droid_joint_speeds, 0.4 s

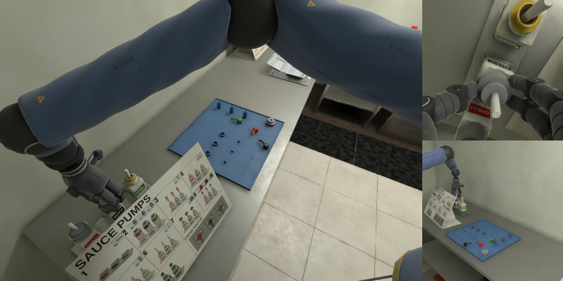R joints 105 1 -121 68 -67 25 -42, 906 92 138, -1 -1 -100, -94 -33 1, 38, tips 0 -31 176, 15 30 178, -15 30 178. Torso joints 721. Base. Camera 479 161 729, 35 -58 -74, -85 -52 1

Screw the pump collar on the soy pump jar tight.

[-0.13, 0.07, 0.28, -0.04, -0.23, -0.22, 1.70, 0.85, 0.000, 0.000, 0.000, 0.000, 0.000, 0.000, 0.000, 0.000, 0.000, -0.002, 0.000, 0.000, 0.000]
